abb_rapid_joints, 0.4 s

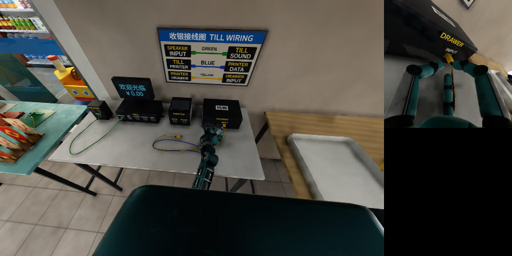R joints 106 13 89 -137 35 -131, -87 -589 872, -54 -82 -20, -84 52 13, 25, tips 0 -20 153, 18 10 153, -18 11 152. Torso joints 595. Base. Head -85 50. Camera 37 -77 1488, 6 -64 -77, -100 -9 0
MoveAbsJ [105.8,13.5,88.5,-137.2,34.8,-131.4], vmax, fine, tool0;
g_MoveTo 24.6;
Set_thumb [0.0,-20.2,152.7];
Set_index [17.7,10.2,152.6];
Set_middle [-18.3,10.6,152.3];
Set_torso [594.9];
Set_base [0.0,0.0,0.0];
Set_head [-85.0,49.9];

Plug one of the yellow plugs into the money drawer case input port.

MoveAbsJ [105.4,11.6,93.0,-137.5,32.4,-126.3], vmax, fine, tool0;
g_MoveTo 24.0;
Set_thumb [0.0,-20.5,153.1];
Set_index [17.3,10.1,153.2];
Set_middle [-17.2,10.5,153.0];
Set_base [-0.1,0.0,0.0];
Set_head [-84.9,49.9];
